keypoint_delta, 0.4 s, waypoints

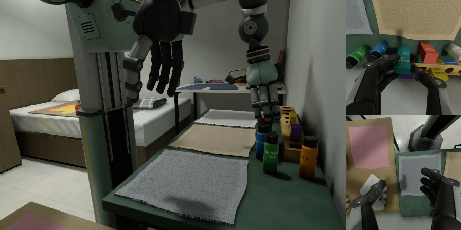R -45 50 386, -23 97 10, 40 0 92, 78, tips 0 -49 145, 23 47 147, 0 47 147, -23 47 147. L 258 164 592, 18 98 -9, 42 1 91, 31, tips 0 22 144, 23 -17 146, 0 -27 147, -23 -17 146. Base. Camera 1121, -1 25 97, 100 5 0

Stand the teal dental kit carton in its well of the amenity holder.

R500500500498500496502500504t500499500i500500500m500500500r500500500 L500465500494499486506500513t500494498i500500500m500510498r500500500 B500500500
